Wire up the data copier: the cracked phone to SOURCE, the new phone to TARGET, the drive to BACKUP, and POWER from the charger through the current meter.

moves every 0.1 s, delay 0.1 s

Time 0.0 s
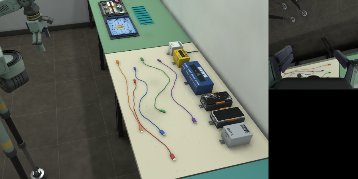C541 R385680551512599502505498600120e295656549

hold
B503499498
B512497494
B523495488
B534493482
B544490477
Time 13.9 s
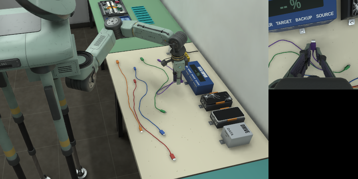C541 R559723530507600502513501401015e476671573

R512506507498490505500
R510505504499493504500
R508504502499496503500
R507502502
R504501501500499500500
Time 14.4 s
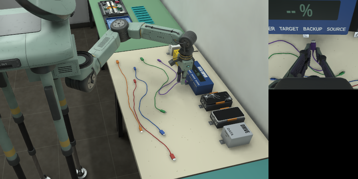C541 R564725533500600500524500403015e482672570

hold
R501500500
hold
R500500500
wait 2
R503500502
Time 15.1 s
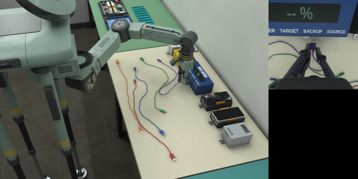C541 R564725533500600500525500403015e482672570

R506500503
R506500503
R505500502
R505499501
R505500501
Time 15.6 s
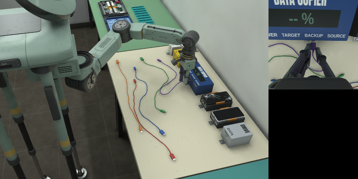C541 R567725534500600500525500403015e484673569

R505500501
R506500501
R509500502e504497497
R511500503501500497500
R513501504
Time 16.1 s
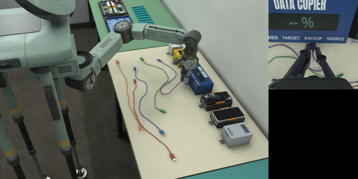C541 R568725534498600500525500403015e486672568

R513501504
R512501503
R510501503501499495500
hold
R510500503
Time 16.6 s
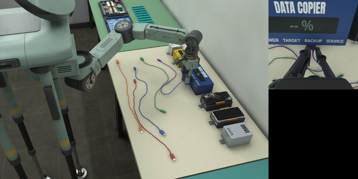C541 R570725535500600500525500403015e487673568

hold
hold
R507500502500500498500
R503500501500500499500
R501500501
R499500500
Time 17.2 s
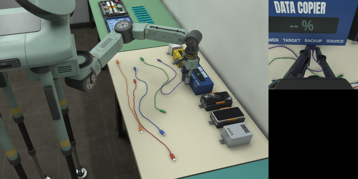C541 R570725535499600500525500403015e486673568

hold
hold
hold
hold
R499500500500500500515
hold
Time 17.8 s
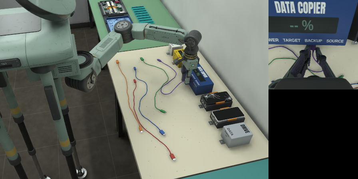C541 R569725535500600500525500403016e486673568

hold
hold
hold
hold
R498496500500499500500
R494488500500497498500
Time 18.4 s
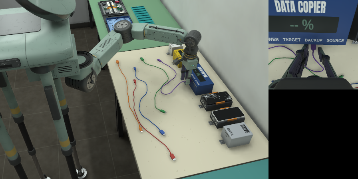C541 R569724535500600500525500403030e485672568

R491483501501494495500
R491484504502490493500e481487507
R491486507502487492500
R490488510502485490500
R490491514502485489500
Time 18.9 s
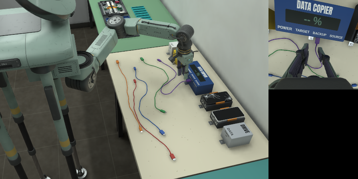C541 R564716537514599505544498410030e474667573

R491494518501484490500
R492496519501484490500
R492499520501484490500e474497507
R491500521500484491500e473498507
R491500522499483491500e475501506
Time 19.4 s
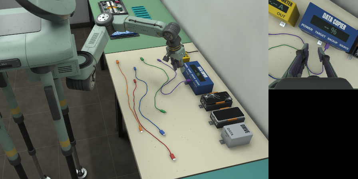C541 R559714548530595514568489428030e459666578

R492501522499483492500e478503505
R492501523498483493500e480503504
R491501523497483494500
R491501524497482495500
R490501524496482496500
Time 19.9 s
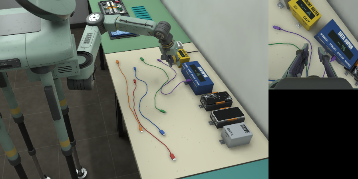C541 R554715561536591521586476455030e448668580

R490501524495482497500
R490501524495482498500e490501501
R491501524494482500500e493498500
R491501522493483501500e496499500
R491502522492483502500e498500500
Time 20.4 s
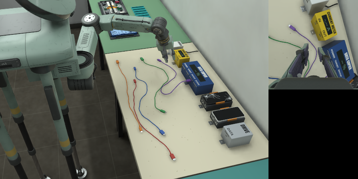C541 R549715574531593522595471489030e443669581

R490502521492483503500
R491502521492483504500
R491502520492483505500
R492503520492484506500
R492505519492484506500
